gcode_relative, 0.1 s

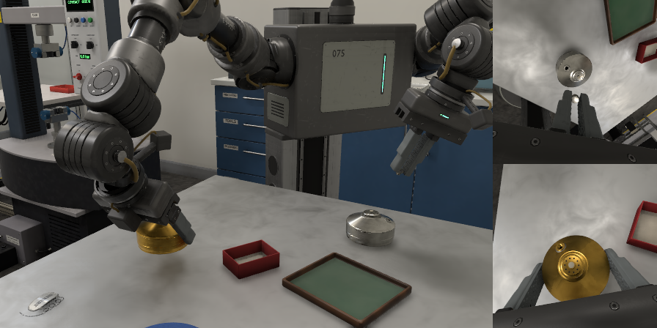R 407 -573 54, -39 47 -79, 77 63 0, 84. L 504 -180 135, -28 -31 -91, -27 -88 38, 11. Base. Camera 1075 -723 374, -87 39 -30, 41 91 -1

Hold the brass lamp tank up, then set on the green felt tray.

T1 G91 G1 X5.6 Y18.8 Z5.6 A-0.9 B-0.4 C-3.9 S74.1
T2 G91 G1 X0.1 Y-2.9 Z3.1 A-0.9 B-1.4 C-1.1 S0.0
